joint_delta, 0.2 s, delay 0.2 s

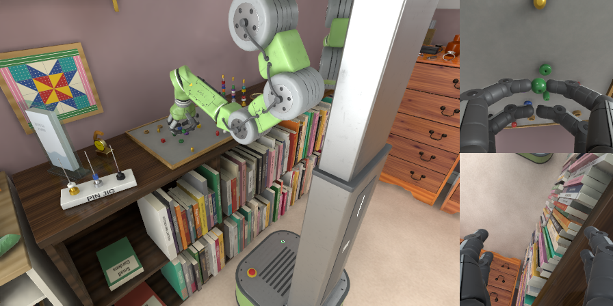R joints 62 -29 79 61 124 143 37, 252 -526 85, 0 0 -100, 91 41 0, 126, tips 18 -74 147, 18 74 147, -18 74 147, -18 -74 147. L joints 1 -34 69 74 39 -106 -72, 503 177 64, 36 -10 -93, 26 97 0, 15, tips 18 18 131, 18 -13 131, -18 -10 129, -18 8 128. Torso joints 777. Base. Camera -303 665 549, 61 -57 -55, -69 -72 -3

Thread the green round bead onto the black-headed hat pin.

R501499501500500501499500 L659549552456611389423486t500498499i500505498m500500500r500500500
